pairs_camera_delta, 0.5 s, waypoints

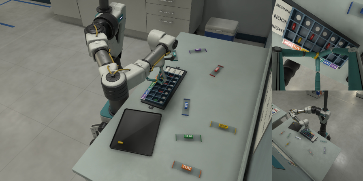R 119 -38 1304, 6 73 68, -48 61 -62, 11, tips 0 -12 167, 10 6 167, -10 6 167. Base. Camera 1744, -7 -73 -68

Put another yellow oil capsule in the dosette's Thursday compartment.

position x=+5 y=+9 z=+10 rotation rx=+0.0 ry=-0.2 rz=-0.5 grip=-4 thumb thumb_x=+0 thumb_y=+2 thumb_z=+0 index index_x=-2 index_y=-2 index_z=-2 middle middle_x=+0 middle_y=-2 middle_z=-1
